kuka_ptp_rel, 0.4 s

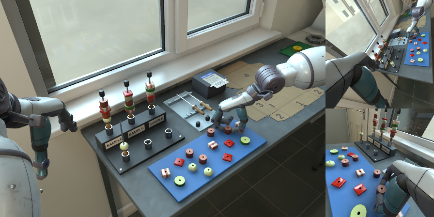R joints 72 73 -65 127 62 -40 39, 564 -202 816, -13 31 -94, 92 39 0, 12, tips 24 33 133, 26 78 136, 8 54 92. L joints 95 67 -43 99 102 -83 -27, 693 384 1117, 0 0 -100, -54 84 0, 119, tips 22 14 152, 30 -130 154, 6 -130 154. Torso joints 415. Base. Camera 207 548 1576, 53 -57 -62, -75 -66 -3

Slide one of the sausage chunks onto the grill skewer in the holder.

R: PTP_REL {A1 1.51, A2 0.58, A3 1.29, A4 1.24, A5 2.18, A6 -2.01, A7 -0.02}
R: GRIP(7.8)
R: SET_thumb({thumb_x 0.1, thumb_y 2.3, thumb_z -1.5})
R: SET_index({index_x -0.2, index_y -2.2, index_z -2.4})
R: SET_middle({middle_x 0.0, middle_y 0.1, middle_z -3.0})
